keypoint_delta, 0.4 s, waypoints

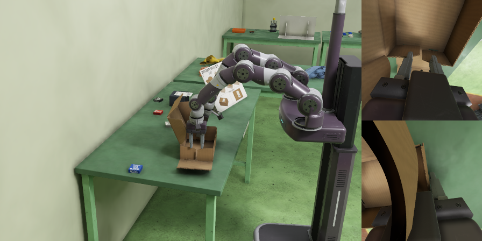R 101 919 2054, -24 97 1, 15 3 99, 39. L 79 880 1824, 2 100 0, 99 -2 -15, 43. Base. Camera 965, 0 38 93, 100 0 0

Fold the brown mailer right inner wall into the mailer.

R504512485480503534483479554 L503513498512497499503501501 B500500500
